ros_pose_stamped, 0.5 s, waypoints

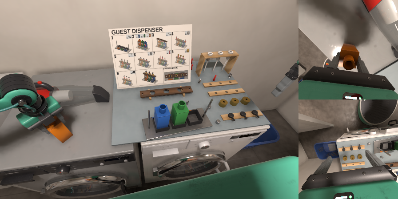R 350 -536 244, 0 0 -100, 0 100 0, 110. L 471 287 93, 9 7 -99, 62 -78 0, 50. Base. Camera 129 -16 568, 64 -13 -76, -20 -98 0
right_pose: {position: {x: 0.3505, y: -0.5359, z: 0.2443}, orientation: {x: 0.000, y: -1.000, z: -0.001, w: 0.001}}
right_gripper: {position: 0.1100}
left_pose: {position: {x: 0.4714, y: 0.2870, z: 0.0929}, orientation: {x: -0.942, y: -0.330, z: -0.053, w: 0.018}}
left_gripper: {position: 0.0498}
base: {forward: 0.0000, left: 0.0000, turn_left: 0.000}

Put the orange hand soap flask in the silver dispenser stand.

right_pose: {position: {x: 0.3505, y: -0.5360, z: 0.2442}, orientation: {x: 0.000, y: -1.000, z: 0.000, w: 0.000}}
left_pose: {position: {x: 0.4610, y: 0.1377, z: 0.1946}, orientation: {x: -0.997, y: -0.043, z: -0.059, w: 0.003}}
left_gripper: {position: 0.0375}
